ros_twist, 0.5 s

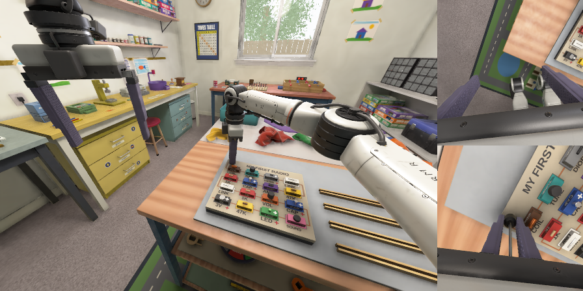R 624 -185 59, 0 0 -100, -98 21 0, 24. L 487 147 277, 0 0 -100, 0 -100 0, 128. Base. Camera 157 -20 430, 83 -19 -53, -22 -97 0

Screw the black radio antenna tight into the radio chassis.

right_twist: {linear: {x: 0.001, y: 0.001, z: 0.000}, angular: {x: 0.00, y: 0.00, z: -1.11}}
right_gripper: {position: 0.020}
left_twist: {linear: {x: 0.000, y: 0.000, z: 0.000}, angular: {x: 0.00, y: 0.00, z: 0.00}}
left_gripper: {position: 0.128}
cmd_vel: {linear: {x: 0.000, y: 0.000}, angular: {z: 0.000}}
